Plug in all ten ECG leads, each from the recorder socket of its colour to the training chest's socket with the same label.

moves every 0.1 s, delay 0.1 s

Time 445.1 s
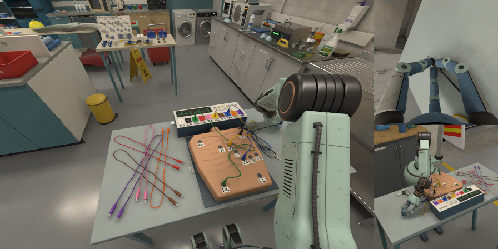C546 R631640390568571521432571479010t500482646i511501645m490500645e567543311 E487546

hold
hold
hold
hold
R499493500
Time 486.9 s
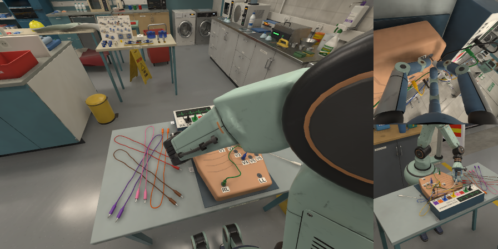C546 R517624350532566568508426567011t500480647i507507645m489501645e537515270 E487546

hold
hold
hold
hold
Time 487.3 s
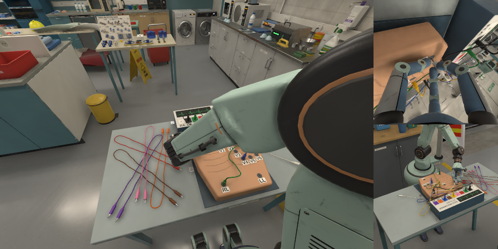C546 R517625350532566568508427567011t500480646i507507645m489500645e536515271 E487546

R498501499
R497501498
R497501497
R498501497
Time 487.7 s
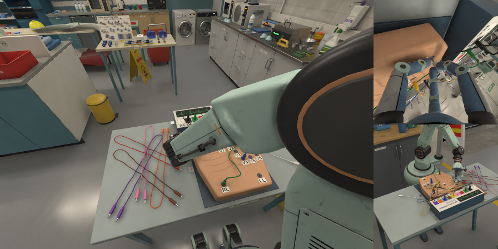C546 R516625349532566568508426567011t500480646i507507645m489500645e536515271 E487546

hold
hold
hold
Ri492496495m510498495
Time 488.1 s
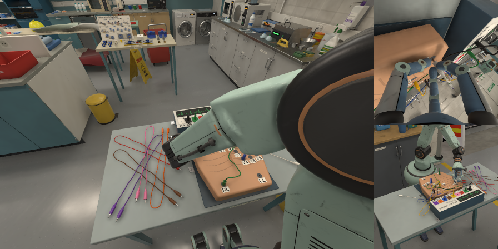C546 R516625348532566568508427567011t500481646i507507645m489500645e536515270 E487546

Ri498499499m503500499
Rt500498500i501501500m499501500
R500500500499500501500t500496500i504502500m497503500
R500499501497500501500t500495500i504502500m496503500
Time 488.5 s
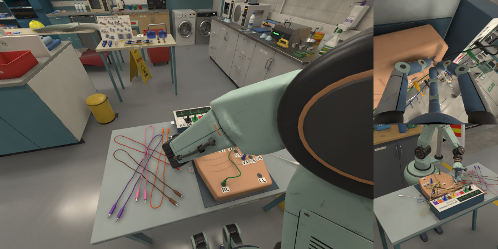C546 R516625348532566568508427568011t500481646i507507645m489500645e536515270 E487546

R501499501496501502500
R501498501493500504500t500496501
R501497501490500505500t500496501
R502496502488501506500
